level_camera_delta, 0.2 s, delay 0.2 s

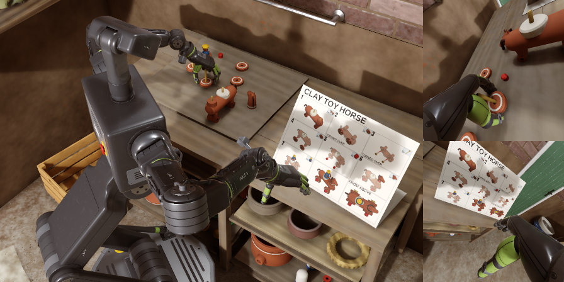R 168 1162 974, 0 100 0, 91 0 41, 96, tips 15 -12 123, 21 106 124, 4 106 125, -13 107 122, -28 104 102. L -63 1319 1708, 0 100 0, -100 0 -5, 49, tips 15 -15 124, 24 -79 125, 6 -80 125, -10 -43 55, -22 -42 51. Base. Camera 1359, -2 70 72, 100 3 0

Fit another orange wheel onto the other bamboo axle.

R500500500 L512502531500486500485t501487498i500506499m500507498r500500500l501500501 B500500500
